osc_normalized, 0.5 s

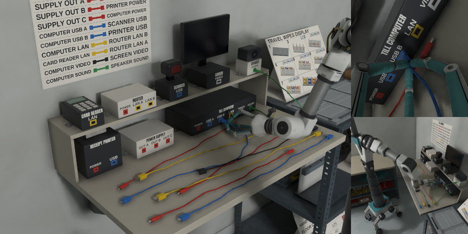R 491 -639 874, 85 -44 -29, -26 14 -96, 4, tips 0 -8 199, 7 4 200, -8 4 201. Base. Camera 107 860 1621, 35 -84 -42, -93 -38 -1

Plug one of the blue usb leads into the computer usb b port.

[0.013, 0.012, 0.022, -0.059, -0.123, 0.001, 1.00, 0.000, 0.000, 0.000, 0.000, 0.000, 0.000, 0.000, 0.000, 0.000, 0.000, 0.000, 0.000]
